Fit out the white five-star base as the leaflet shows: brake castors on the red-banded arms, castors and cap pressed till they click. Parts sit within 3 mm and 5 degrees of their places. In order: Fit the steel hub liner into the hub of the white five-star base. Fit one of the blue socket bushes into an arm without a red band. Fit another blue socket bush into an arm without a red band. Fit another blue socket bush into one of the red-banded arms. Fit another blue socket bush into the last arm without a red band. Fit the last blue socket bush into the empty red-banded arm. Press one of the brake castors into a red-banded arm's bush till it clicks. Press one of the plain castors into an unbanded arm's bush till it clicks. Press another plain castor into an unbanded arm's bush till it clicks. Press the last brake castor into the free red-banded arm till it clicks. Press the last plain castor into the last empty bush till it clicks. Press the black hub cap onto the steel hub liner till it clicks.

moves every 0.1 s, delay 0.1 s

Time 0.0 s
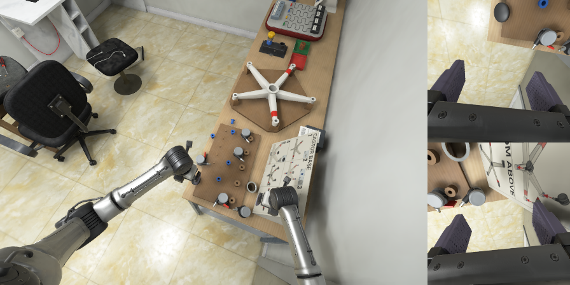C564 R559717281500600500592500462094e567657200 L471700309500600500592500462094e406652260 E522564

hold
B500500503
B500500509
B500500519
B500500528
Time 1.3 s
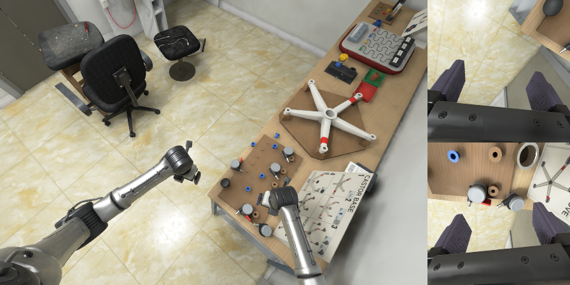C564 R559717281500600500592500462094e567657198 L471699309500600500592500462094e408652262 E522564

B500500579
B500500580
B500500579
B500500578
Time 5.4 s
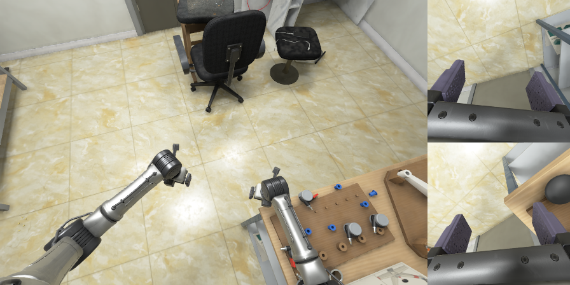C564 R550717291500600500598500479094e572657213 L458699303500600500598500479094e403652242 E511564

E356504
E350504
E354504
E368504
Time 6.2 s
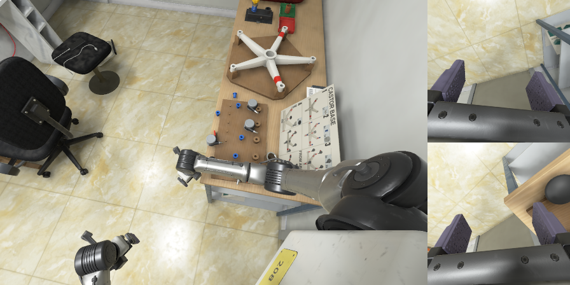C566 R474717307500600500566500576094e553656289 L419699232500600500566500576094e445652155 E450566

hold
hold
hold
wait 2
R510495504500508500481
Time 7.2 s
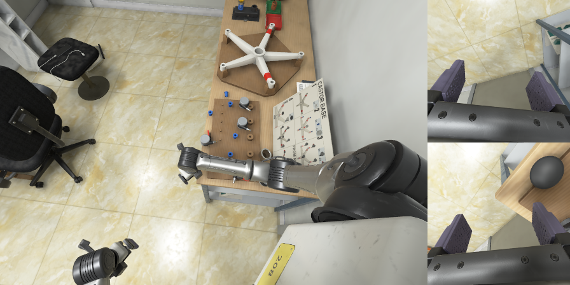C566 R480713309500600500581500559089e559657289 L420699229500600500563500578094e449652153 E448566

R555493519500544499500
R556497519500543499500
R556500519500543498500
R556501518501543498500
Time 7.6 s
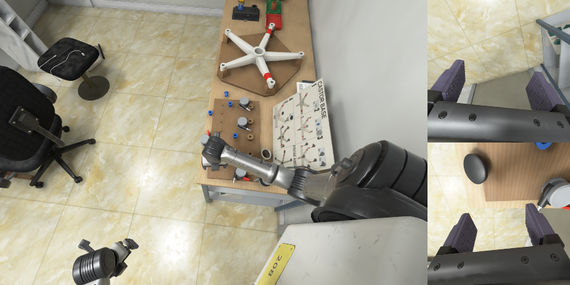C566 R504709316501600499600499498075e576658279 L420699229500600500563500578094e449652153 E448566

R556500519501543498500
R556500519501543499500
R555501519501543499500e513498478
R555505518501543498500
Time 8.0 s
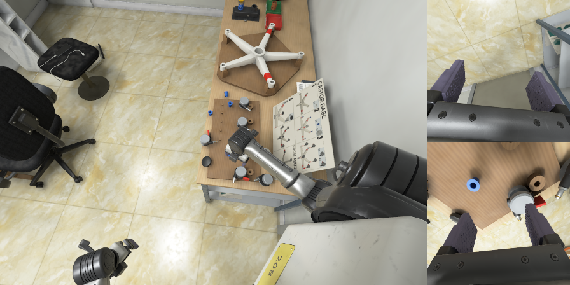C566 R529709325502600499578498437075e585657267 L420699229500600500563500578094e449652153 E448566

R554510518501544498500
R551517517501544498500
R546522515501541498500
R534520511501531498500
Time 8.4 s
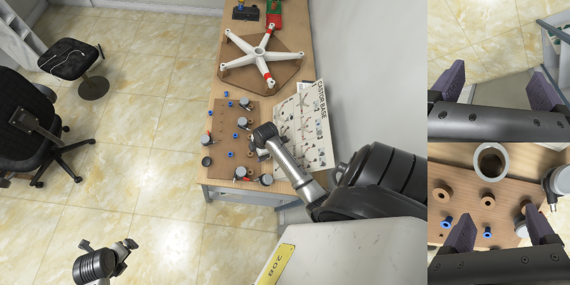C566 R553713332503600498521497402075e585657259 L420699229500600500563500578094e449652153 E448566

R522516508501521499500e494501501
R509509504501511499500e498500502
Re499500501
hold
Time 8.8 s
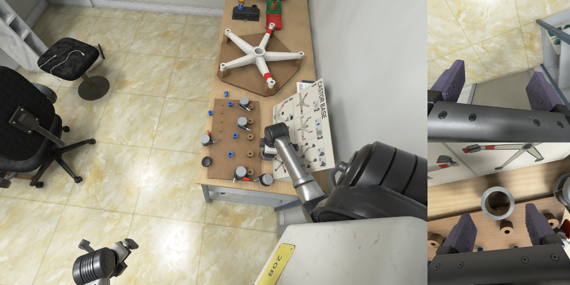C566 R564720336504600497486498401075e582658259 L420699229500600500563500578094e449652153 E448566

R499500500
R500502500
R503510500
R506519500
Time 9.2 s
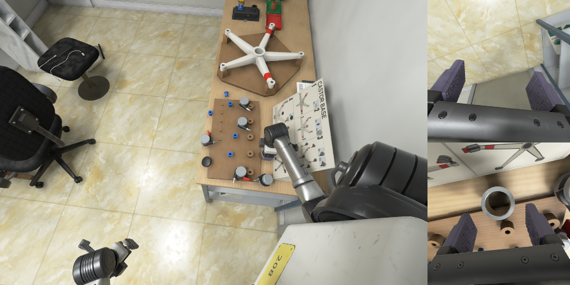C566 R564720336505600498486498401075e582658259 L420699229500600500563500578094e449652153 E448566

R508521499
R507519499501499500460
R504512499501499500460
R502504500500500500460
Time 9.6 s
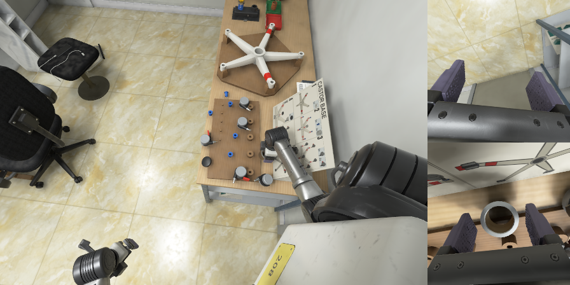C566 R567729335505600498487499401075e582658260 L420699229500600500563500578094e449652153 E448566

hold
R500500500
R500500500500500500460
R500500500500500500460
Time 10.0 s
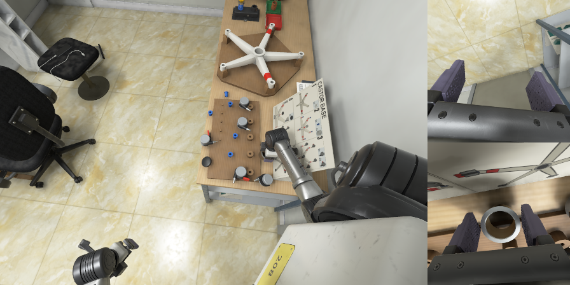C566 R567730335505600498487499401059e582658260 L420699229500600500563500578094e449652153 E448566

R500500500500500500490
R500500500500500500490
R500500500500500500490
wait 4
R500489500
R500475500
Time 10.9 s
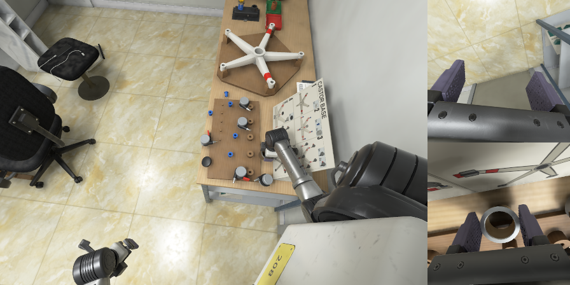C566 R567729335505600498487499401057e582658260 L420699229500600500563500578094e449652153 E448566

R500461502501497499500
R499449504501494499500e514496498
R498443507502492498500e517495503
R497442508502489497500e517495508
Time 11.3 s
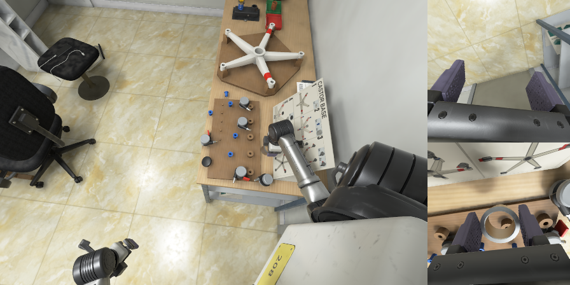C566 R567710336506600500493500400057e586657258 L420699229500600500563500578094e449652153 E448566

R496442509502488497500e516495513
R496442509502488498500e515494518
R497442510502487498500e514494522
R496444511502487497500e512494527
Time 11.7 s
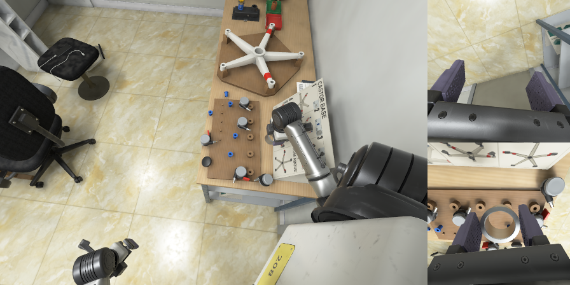C566 R565685340509599505511504401057e593655263 L420699229500600500563500578094e449652153 E448566

R493449516503488497500e512492536
R490454522503487497500e528479551
R485463531502487497500e532469562
R481473540502487497500e523463568
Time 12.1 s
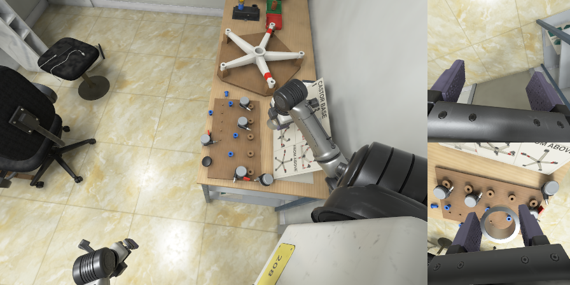C566 R562663347513598512531507405057e601649279 L419699229500600500563500578094e449652153 E448566

R480485538502489497500e513467557
R485494529502492498500e507474541
R492499516501496499500e504485522
R497500506e501494508
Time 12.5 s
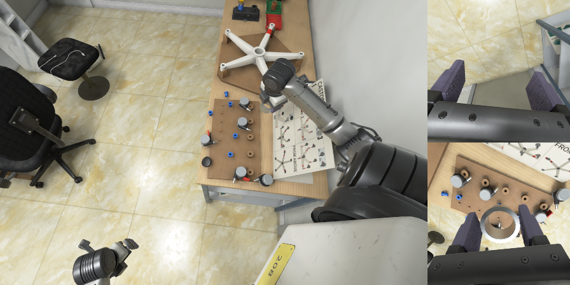C566 R555658362515598516544508411057e608636303 L420699229500600500563500578094e449652153 E448566

R499500501
hold
hold
B502497500
B506491500
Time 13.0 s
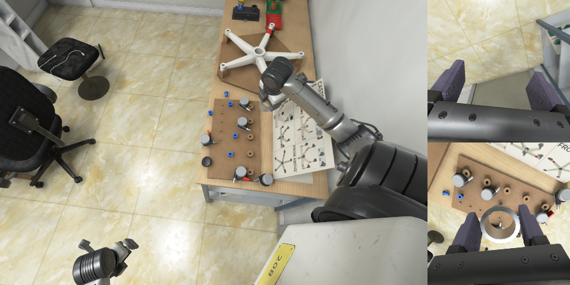C566 R555658363515597516544508411057e609634305 L420699229500600500563500578094e449652153 E448566

B510482500
B515474500
B521466500
B525459500
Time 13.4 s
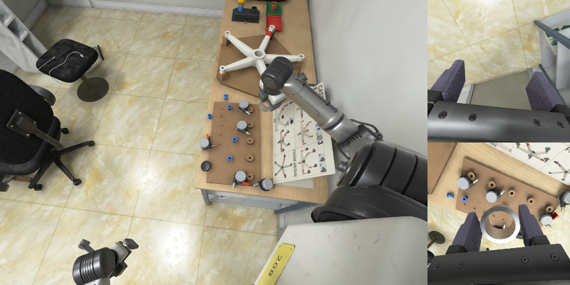C566 R555658362515597516544508411057e609634305 L420699229500600500563500578094e448652153 E448566

B528454500
B530449500
B532445500
B535443500
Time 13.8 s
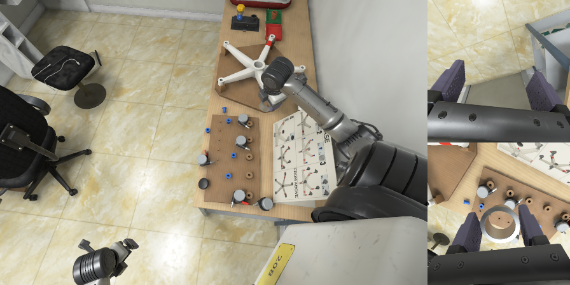C566 R555658362515598516544508411057e609634305 L419699229500600500563500578094e449652153 E448566

B536442500
B534442501
B534443501
B533446500
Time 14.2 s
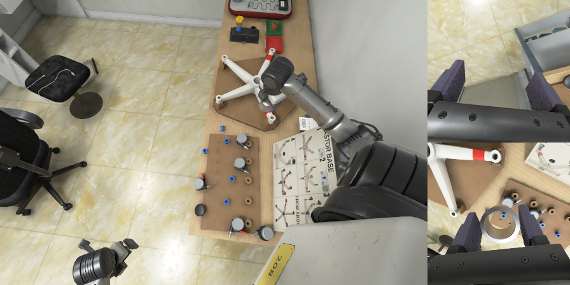C566 R554658363515598516544508411057e609634305 L419699229500600500563500578094e449652153 E448566

B530450500
B527455500
B524460500
B520467500
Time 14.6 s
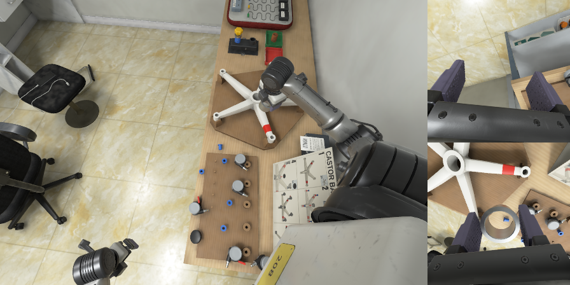C566 R555658363515597516544508411057e609634305 L420699229500600500563500578094e449652153 E448566

B515475500
B510483500
B505491500
hold
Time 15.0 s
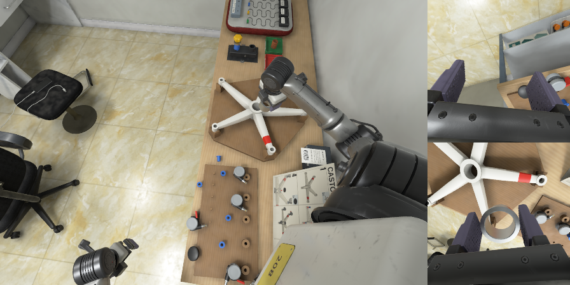C566 R555658363515597516544508411057e609634305 L420699229500600500563500578094e449652153 E448566

hold
hold
hold
hold
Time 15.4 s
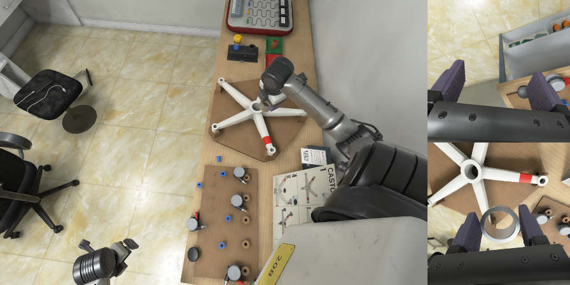C566 R555658362515598516544508411057e609634305 L420699229500600500563500578094e449652153 E448566

R494499511500498499500e502487516
R486500524501495498500e502473534
R480500540502492497500e491471543
R475503549501490497500e475481541
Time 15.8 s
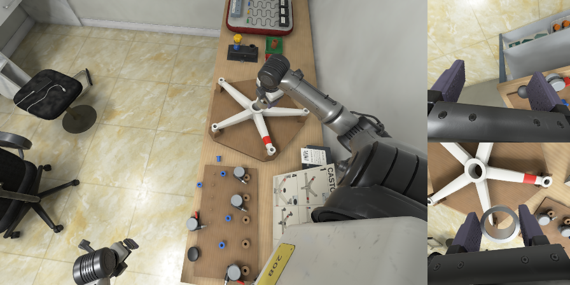C566 R552658367516597517548508412057e609629312 L420699229500600500563500578094e449652153 E448566

R472513551501488496500
R473524549502486495500
R479537540502486495500
R483548531502487495500
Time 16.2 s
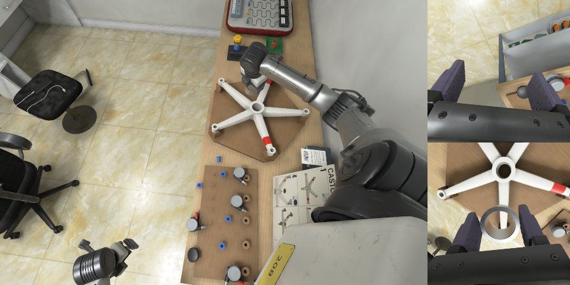C566 R541664389520596522562505422057e596624327 L420699229500600500563500578094e449652153 E448566

R487556521502488495500e467518498
R491556514502489496500e470518495
R494545509501491497500
R496531506501493498500
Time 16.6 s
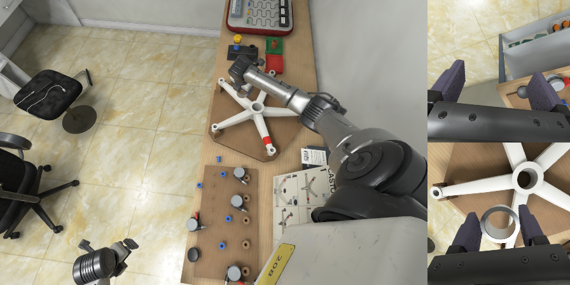C566 R536686400522593528575501434057e581630329 L420699229500600500563500578094e449652153 E448566

R497516503
hold
hold
hold
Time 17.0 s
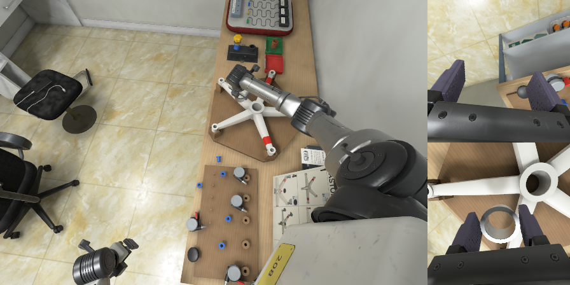C566 R535695402522593530579501439057e576632328 L420699229500600500563500578094e449652153 E448566

hold
hold
R499500500
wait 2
R500500500
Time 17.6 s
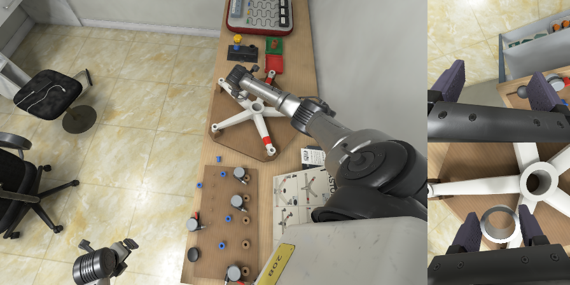C566 R535695402522593530579501439057e576632328 L420699229500600500563500578094e449652153 E448566

hold
R502500499
R512504498
R525508497
R541513494500500499500
R550516493
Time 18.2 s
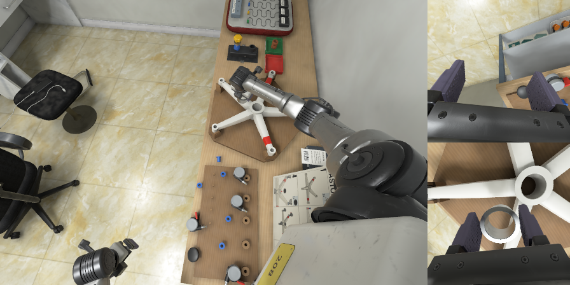C566 R540697401522593530579501439057e580632327 L420699229500600500563500578094e449652153 E448566

R543514494
R530510497
R514508499499501500500
R505507499
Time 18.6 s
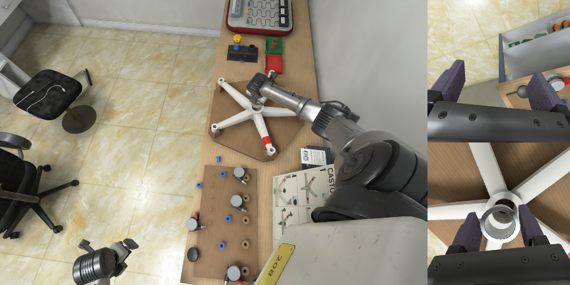C566 R558703398523593530579500439057e592631323 L420699229500600500563500578094e449652153 E448566

R500507500500500500500
R499507500
R500506500
R500505500
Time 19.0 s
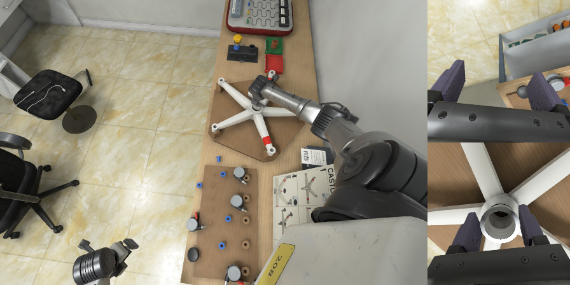C566 R559707398523593529579500438057e591632322 L420699229500600500563500578094e449652153 E448566

R500505500
R499506500
R499507500
R500509499
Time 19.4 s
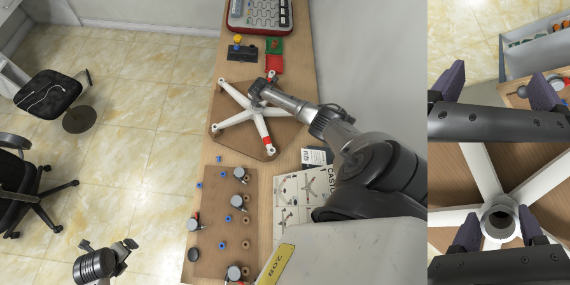C566 R559709398523593529579500439057e589633322 L420699229500600500563500578094e449652153 E448566

R501510500
R501510500
hold
R500501499
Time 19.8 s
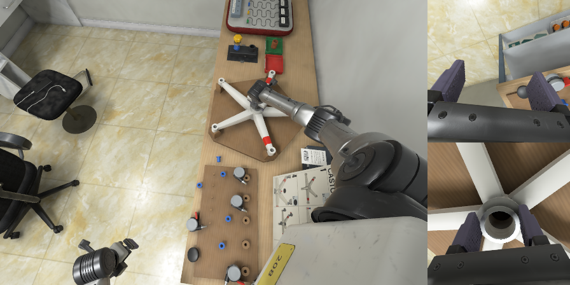C566 R559713398523593529579500439057e587634322 L420699229500600500563500578094e449652153 E448566

hold
hold
R500500500500500500517
hold
hold
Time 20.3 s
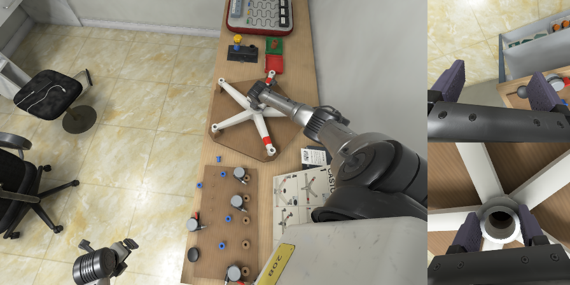C566 R559713398523593529579500439057e586634322 L420699229500600500563500578094e449652153 E448566

R500500500
hold
hold
hold
hold
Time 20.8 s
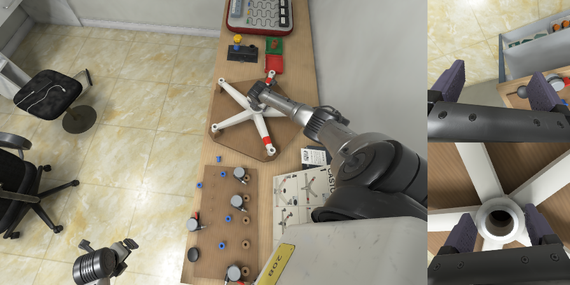C566 R559714398523593529579500439074e586634322 L420699229500600500563500578094e449652153 E448566

R498488496499499500500
R495478489498497499500e520490501
R491481472496490496500
R485490452492482493500
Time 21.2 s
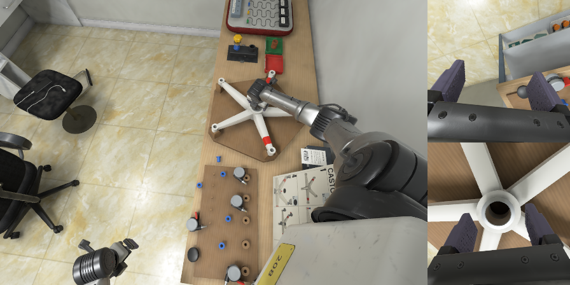C566 R557708394523593529581498442074e591633322 L420699229500600500563500578094e449652153 E448566

R482498440489478492500
R482500438489476492500
R482500439489476492500
R482501439488476492500
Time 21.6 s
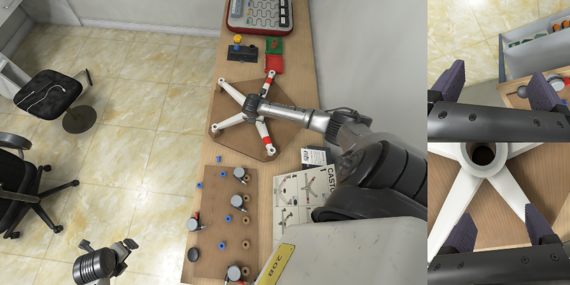C566 R549706369525594523594481473074e600631318 L420699229500600500563500578094e449652153 E448566

R481501438488476493500e502501497
R481501438488476493500
R482501439488476493500
R481501439488476494500
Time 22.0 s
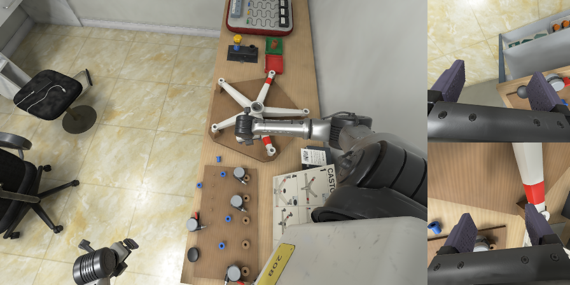C566 R541706343529594516594469512074e601632315 L420699229500600500563500578094e449652153 E448566

R480500438487476495500
R481500438487476495500
R481501439487476496500
R481501439487476496500
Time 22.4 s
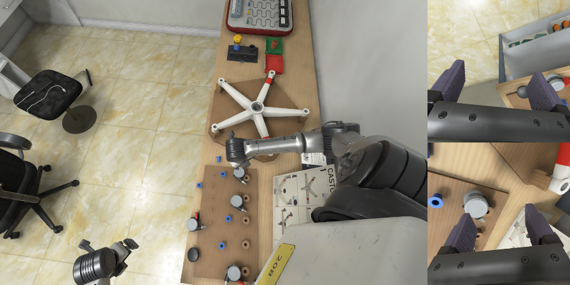C566 R533706316531595510580468551074e597637312 L420699229500600500563500578094e449652153 E448566

R482502439487476496500
R481504439487476497500
R482510441486476497500
R482515442486476497500e471518483
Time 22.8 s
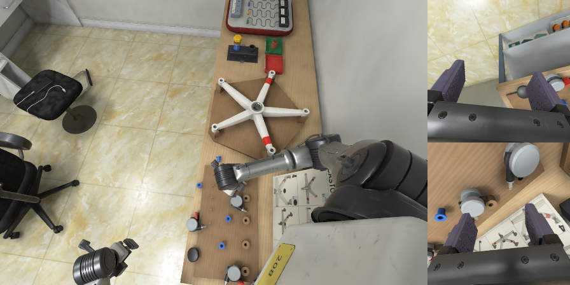C566 R524708289534594503554478581074e588645305 L420699229500600500563500578094e449652153 E448566

R484521445486476498500e470517482
R485525449487478499500e471515480
R489522461490483499500
R492516474493488499500
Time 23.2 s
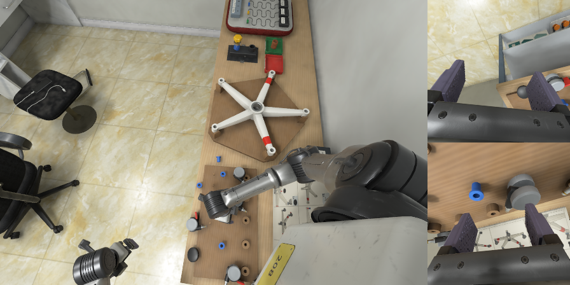C566 R517718264537593496519496598074e573654296 L420699229500600500563500578094e449652153 E448566

R496509488496494500500
hold
hold
R500500500
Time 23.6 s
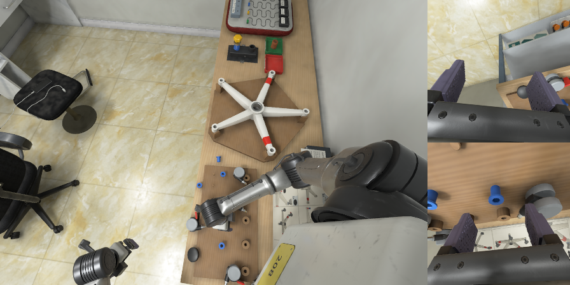C566 R515721261537593495514500599074e570655294 L420699229500600500563500578094e449652153 E448566

R500501499500500500468
R502508499
R504516499
R505519499
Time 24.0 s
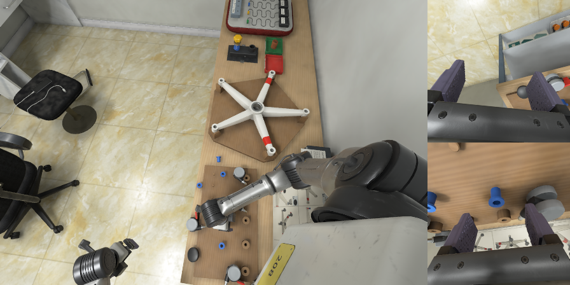C566 R516723261537593495514500599074e570655293 L420699229500600500563500578094e449652153 E448566

R504517499
R502510500500500500460
R500504500499500500460
R500501500499500500460
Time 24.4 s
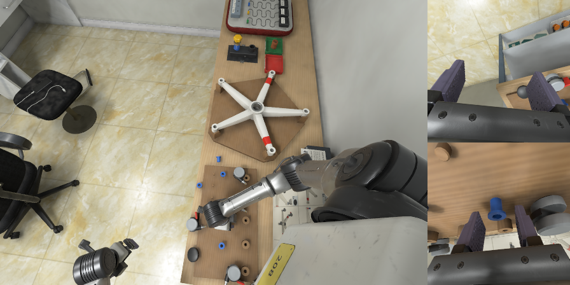C566 R517729261538593495514500599042e570656292 L420699229500600500563500578094e449652153 E448566

R500500500500500501462
hold
hold
R500487500
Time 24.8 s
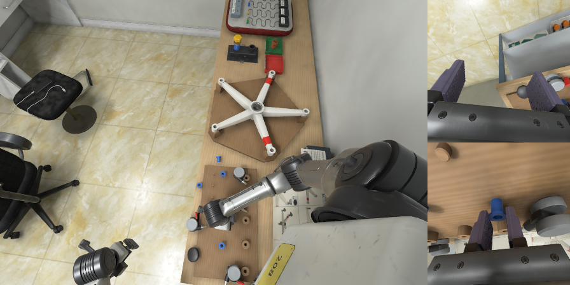C566 R517729261537593495514500599023e570655292 L420699229500600500563500578094e449652153 E448566

R502474502
R510465513
R519460525500500499500
R527461535
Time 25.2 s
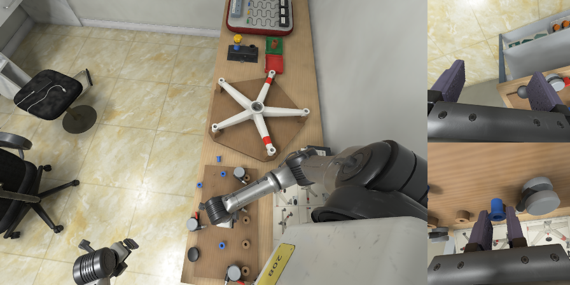C566 R520717264536593495514500599023e574653296 L419699229500600500563500578094e449652153 E448566

R532468541
R535476545
R537483547
R538490548
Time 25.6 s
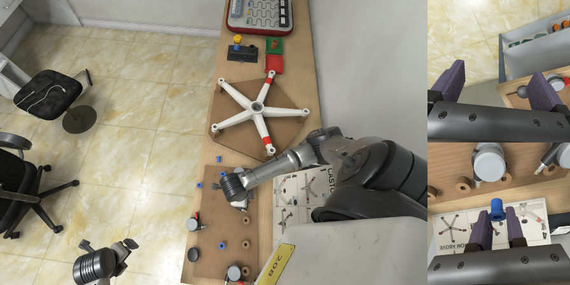C566 R534704282537593494514501599023e589642309 L420699229500600500563500578094e449652153 E448566

R538496549
R538499549
R538500549
R538500549
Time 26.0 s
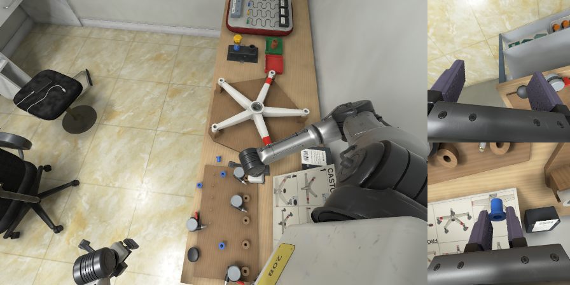C566 R551703303537593494514501599023e603625321 L420699229500600500563500578094e449652153 E448566

R538500549
R537500548
R537500548
R537500548
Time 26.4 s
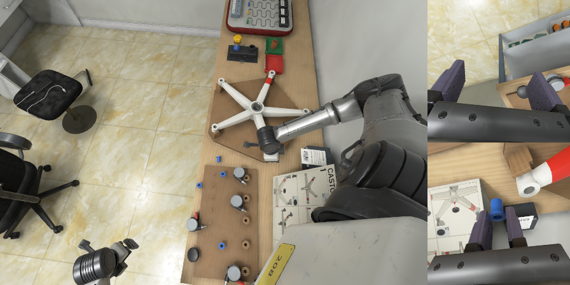C566 R568703324537593494514501599023e611608328 L420699229500600500563500578094e449652153 E448566

R538500548
R538500548
R537499549
R537499548
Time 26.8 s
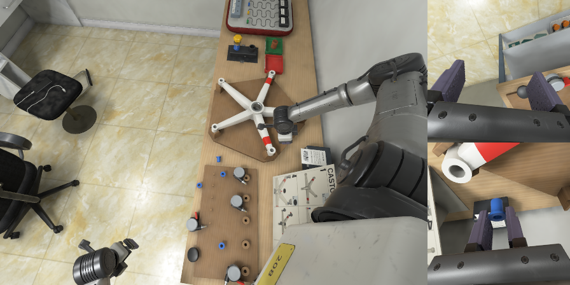C566 R585703345537593494514501599023e614596332 L420699229500600500563500578094e449652153 E448566

R538500548
R538500548
R538500548
R537500547
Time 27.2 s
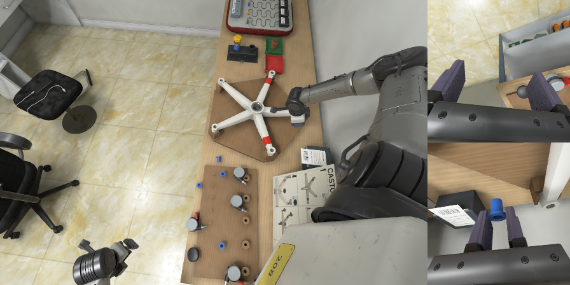C566 R602703366537593494514501599023e614592334 L420699229500600500563500578094e449652153 E448566

R534500545
R527500535
R518500524
R509501512
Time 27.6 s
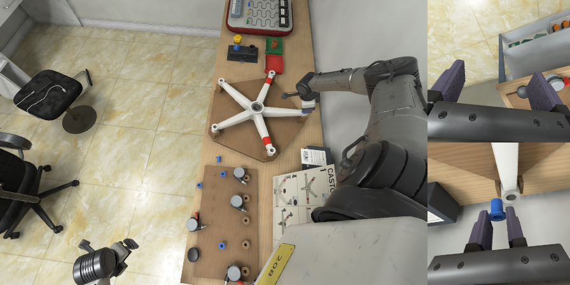C566 R616702383537593494514501599023e612598333 L420699229500600500563500578094e449652153 E448566

hold
hold
hold
R505502501
